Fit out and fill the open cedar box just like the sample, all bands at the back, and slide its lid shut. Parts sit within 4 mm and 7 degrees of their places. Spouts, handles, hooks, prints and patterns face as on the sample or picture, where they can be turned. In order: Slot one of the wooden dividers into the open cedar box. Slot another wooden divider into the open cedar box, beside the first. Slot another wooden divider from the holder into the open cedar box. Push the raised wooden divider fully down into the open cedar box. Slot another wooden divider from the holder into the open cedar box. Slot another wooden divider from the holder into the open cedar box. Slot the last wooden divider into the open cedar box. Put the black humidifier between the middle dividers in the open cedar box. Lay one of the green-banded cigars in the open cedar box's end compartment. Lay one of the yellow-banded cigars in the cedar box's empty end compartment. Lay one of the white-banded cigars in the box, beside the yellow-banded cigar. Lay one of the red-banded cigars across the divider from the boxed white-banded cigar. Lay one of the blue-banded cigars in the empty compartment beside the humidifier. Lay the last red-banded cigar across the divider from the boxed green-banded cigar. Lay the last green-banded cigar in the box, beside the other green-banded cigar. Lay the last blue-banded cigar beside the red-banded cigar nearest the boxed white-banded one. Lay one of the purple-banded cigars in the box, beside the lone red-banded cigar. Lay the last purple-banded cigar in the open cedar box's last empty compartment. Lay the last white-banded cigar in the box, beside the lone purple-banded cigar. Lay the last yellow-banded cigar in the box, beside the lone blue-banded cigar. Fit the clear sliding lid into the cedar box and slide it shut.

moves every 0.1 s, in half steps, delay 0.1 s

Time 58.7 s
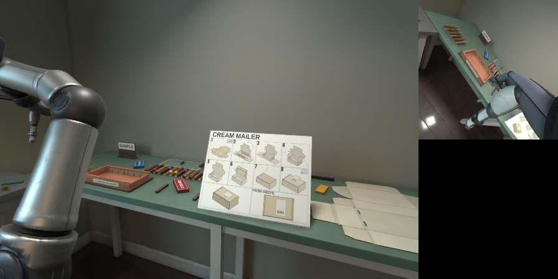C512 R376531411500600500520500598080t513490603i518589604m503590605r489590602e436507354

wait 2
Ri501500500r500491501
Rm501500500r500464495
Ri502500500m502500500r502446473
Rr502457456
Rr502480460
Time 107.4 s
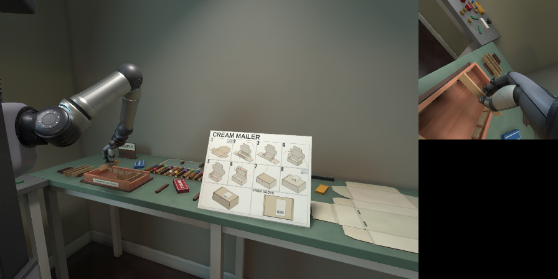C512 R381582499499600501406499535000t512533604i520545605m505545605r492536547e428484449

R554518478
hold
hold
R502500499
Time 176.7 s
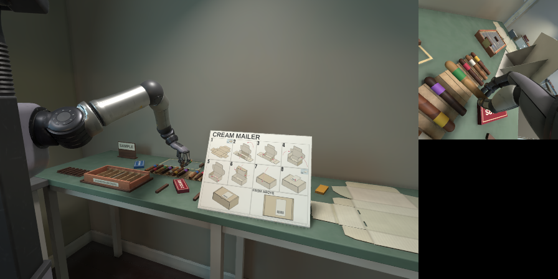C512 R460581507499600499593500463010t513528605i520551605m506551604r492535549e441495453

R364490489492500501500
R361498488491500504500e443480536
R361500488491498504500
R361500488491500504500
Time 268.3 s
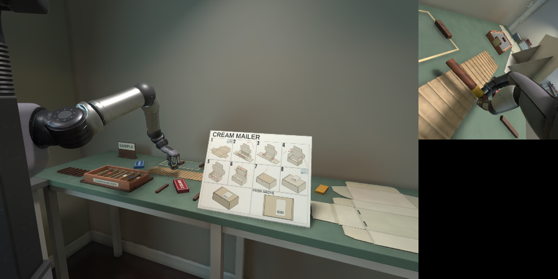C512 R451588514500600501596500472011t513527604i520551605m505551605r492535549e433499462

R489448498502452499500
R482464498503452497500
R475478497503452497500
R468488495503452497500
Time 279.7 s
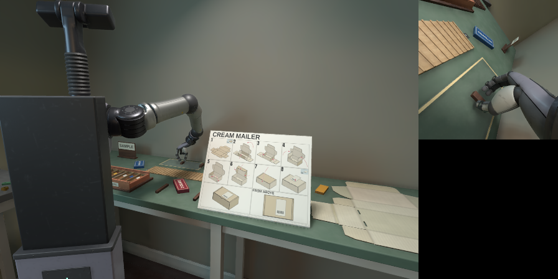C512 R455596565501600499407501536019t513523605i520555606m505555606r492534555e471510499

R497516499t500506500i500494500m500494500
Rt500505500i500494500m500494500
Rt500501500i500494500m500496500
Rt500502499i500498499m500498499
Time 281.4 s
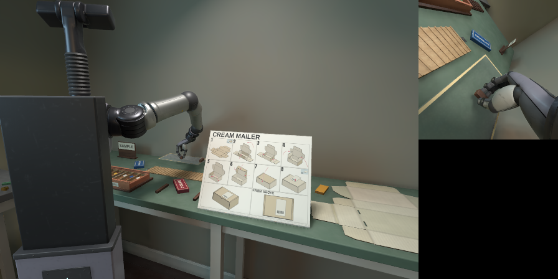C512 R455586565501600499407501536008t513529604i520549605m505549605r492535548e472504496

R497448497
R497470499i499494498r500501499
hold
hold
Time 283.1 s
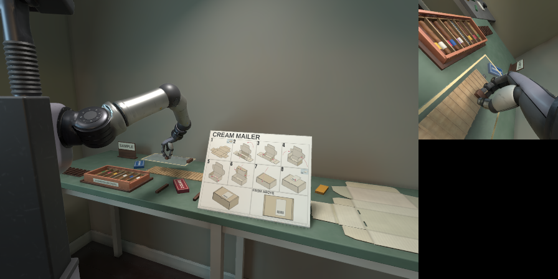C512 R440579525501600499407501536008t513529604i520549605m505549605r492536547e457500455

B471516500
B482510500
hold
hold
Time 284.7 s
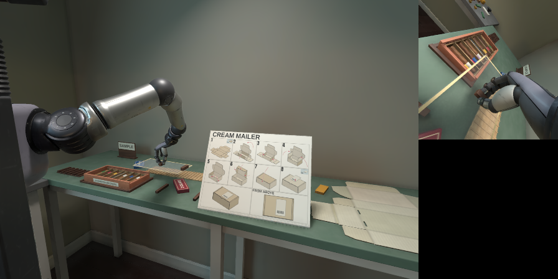C512 R440580501502600499409503541008t513529604i520549605m505549605r492536547e457496432

R546518374499516498500e518456418
R546526382497516499500e503456439
R539530404497512497500e497468463
R530530431e496484484
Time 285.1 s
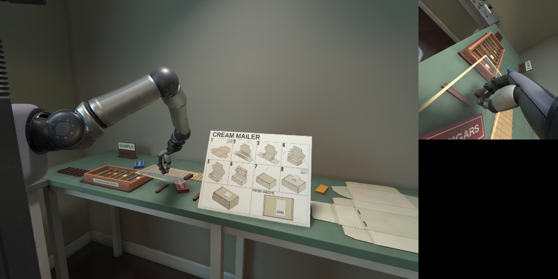C512 R448583480503600498413503549008t513529604i520549605m505549605r492536547e462489417

R516522462e498494494
R506510483e498498501
Re499500503
hold
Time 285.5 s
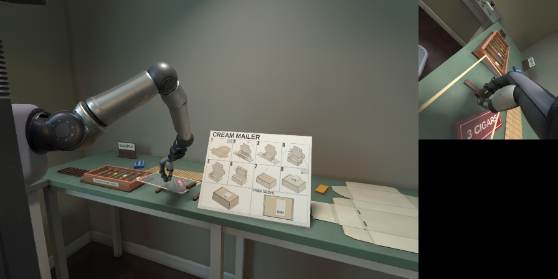C512 R452587471504600497415505552008t513529604i520549605m505549605r492536547e462487415

hold
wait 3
R499498503
hold
hold
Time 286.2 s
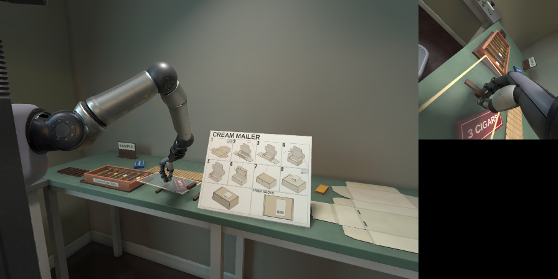C512 R452587471504600497415505552008t513529604i520549605m505549605r492536547e462487415

hold
hold
R485500501503500501500e499500503
R474502504506500504500e496498508
R464506507e492496514
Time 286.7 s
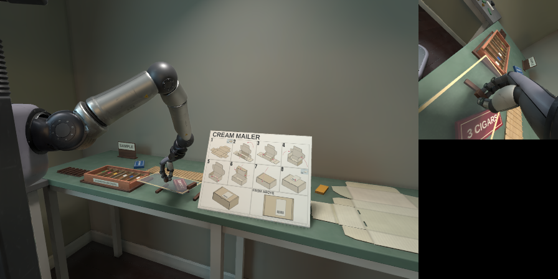C512 R451587472503600498415504552008t513529604i520549605m505549605r492536547e461487415

R462506508e486494520
R469508503499500498500e483492523
R477508496498500494500e482488522
R483506489e486488514
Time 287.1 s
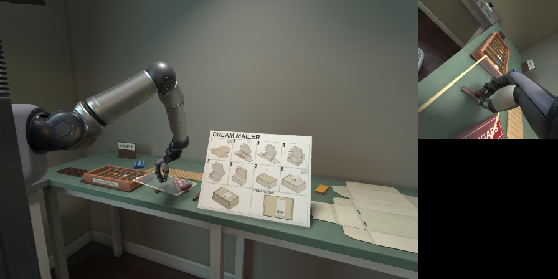C512 R446589473502600499415502552008t513529604i520549605m505549605r492536547e460486418

R487502483499496496500e489490506
R491500482499490498500e493494503
R494498485498484501500e494498507
R497498499493482503500
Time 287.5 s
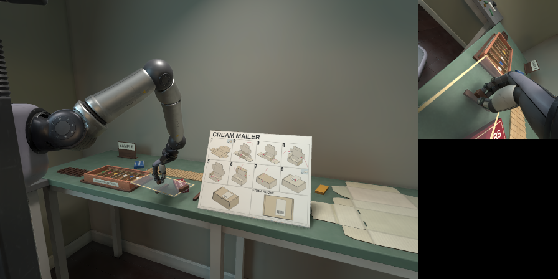C512 R444590470505600498414505550008t513529604i520549605m505549605r492536547e457484420

R499498513486480508500t500512496i498493497m501496499
R499498526485478506500
R497498531489476504500
R489498532498478501500
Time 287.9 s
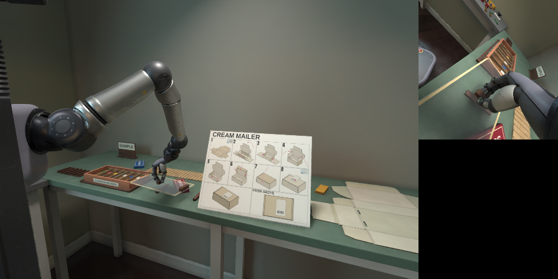C512 R444590472502600492408505538008t514529605i520550605m506549605r492536547e455487427

R478498527506484500500
R481498518
R488498509506496498500
R494498502
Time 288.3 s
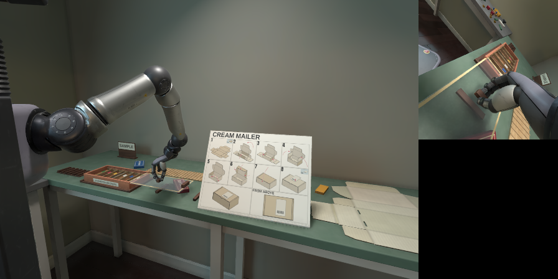C512 R441590477503600494405504530008t513529604i520550605m506549605r492536547e454488429

hold
hold
hold
R481498505
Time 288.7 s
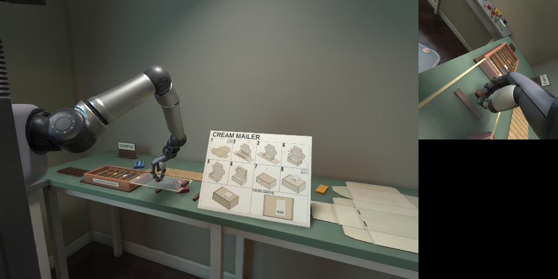C512 R441590477503600495405505529008t513529604i520550605m506549605r492536547e454488429

R462500512501502502500
R440500523503502501500
R423500529503504501500
R412498533
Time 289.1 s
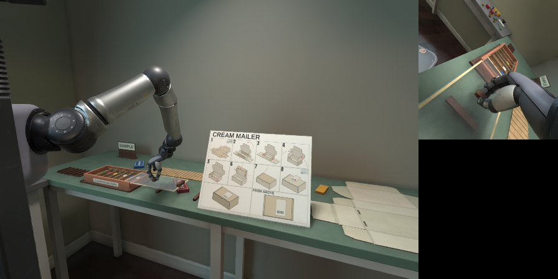C512 R433590480502600496405504530008t513529604i520549605m506549605r492536547e452488432

R404498534
R400498535
R396498537
R394498538e449502545
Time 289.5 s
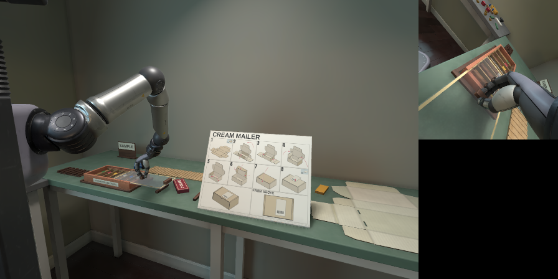C512 R419590486503600496405504531008t513529604i520549605m506549606r492536547e448488436

R394498538e445504546
R396498537e442506545
R398498536e441508541
R408498533t499512496i499494498m499496498e445508536
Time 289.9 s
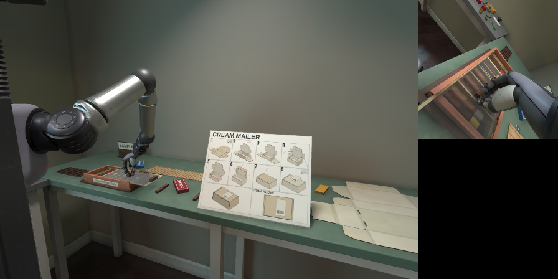C512 R400590493503600496405504531008t513529604i520549605m506549606r492536547e436488446

R423498527e453508528
R443498519e465506520
R460498513e475504514
R471498509e483504511
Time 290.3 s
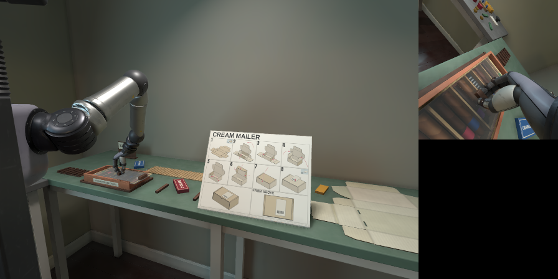C512 R389590497503600496405504531008t513529604i520550605m505549605r492536547e429489450

R475498507e484502508
R475498507e484504508
R477498507e486504508
R484498504e491502505
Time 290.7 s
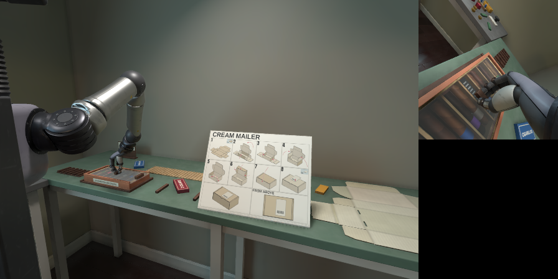C512 R385590499502600496405504531008t513529604i520550605m505549605r492536547e427490451

R492498501e494500502
Re498500501
hold
hold
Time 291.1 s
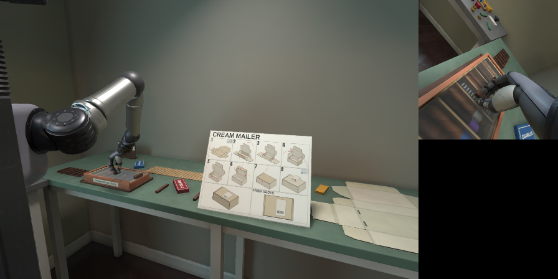C512 R384590499502600496405504531008t513528604i519549605m505549605r492536547e426490451

hold
R498498501t500508498i500496499m500497499
R500498500t500502500i500499500m500499500
Rt500499500i500501500m500501500
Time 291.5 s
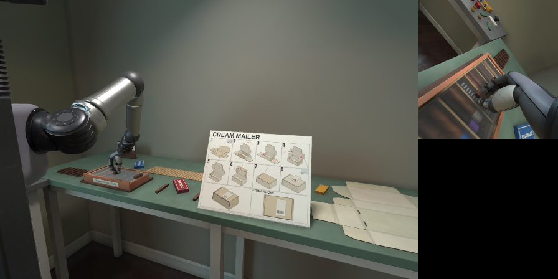C512 R384590499502600496405504531009t513528605i520549605m505549605r492536547e426490451

R500496500t500498500i500503500m500503500
R500482500t500497500i500504500m500504500
R502462499t500495500i500506500m500506500r500500501
R509434495i500504500m500505500r500499504
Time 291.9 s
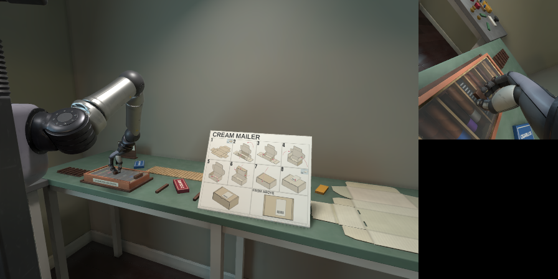C512 R384589499502600496405503531015t513525605i520553605m505552605r492536547e426490451

R517412489r500498505
R536398482t500499499i500501500r500498506e509432443
R555396475e516432434
R564402472r500500503e521438430
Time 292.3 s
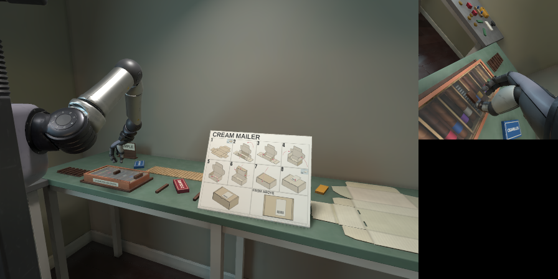C512 R390572497502600496405503531022t513522604i520556605m505556605r492534554e427478442

R564410472e520450433
R551428477500500500500e516462445
R536446482r500500501
R520468490
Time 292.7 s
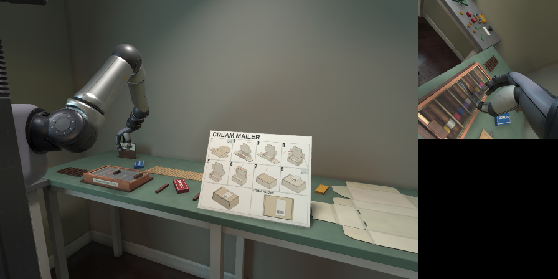C512 R399560494502600496405503531022t513522604i520556605m505556605r492534555e430472434

hold
hold
hold
hold
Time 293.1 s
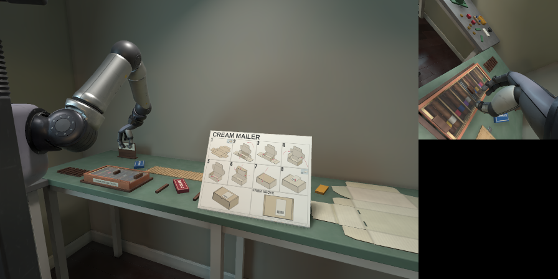C512 R401557493502600496405503531022t513522604i520556605m505556605r492534556e430470431

hold
hold
hold
hold
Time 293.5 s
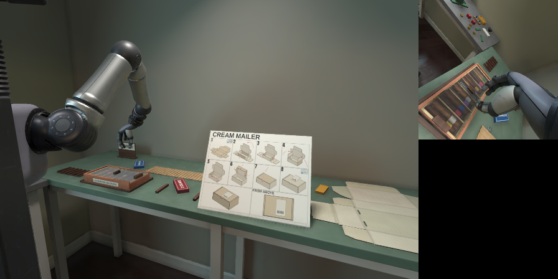C512 R401558493502600496405503531022t513522604i520556605m505556605r492534556e430470431

hold
hold
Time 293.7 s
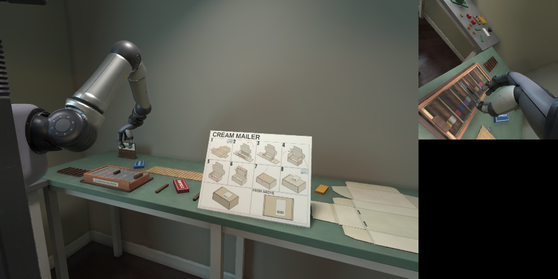C512 R401558493502600496405503531022t513522604i520556605m505556605r492534556e430470431

hold
hold
hold
R499498498
done
